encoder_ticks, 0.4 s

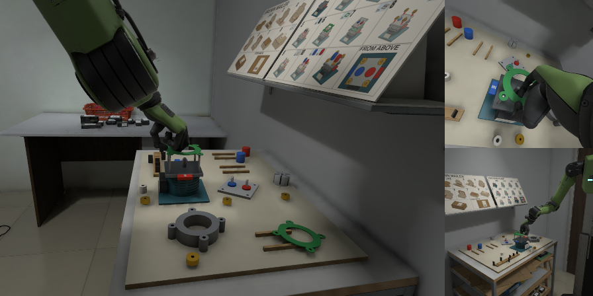R joints -15 32 109 -96 108, 330 -406 950, 11 9 -99, -14 -98 -10, 3, tips 18 33 107, 19 57 108, 7 45 63, -10 43 56. Torso joints 912. Base. Camera -382 -446 1193, 94 -14 -30, -12 -99 7
1882,2417,3286,951,3276,3,18,33,107,19,57,108,7,45,63,-10,43,56,912,0,0,2048

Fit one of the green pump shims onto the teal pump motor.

1879,2413,3278,967,3279,0,19,44,99,20,49,105,7,45,64,-10,43,56,912,0,0,2048
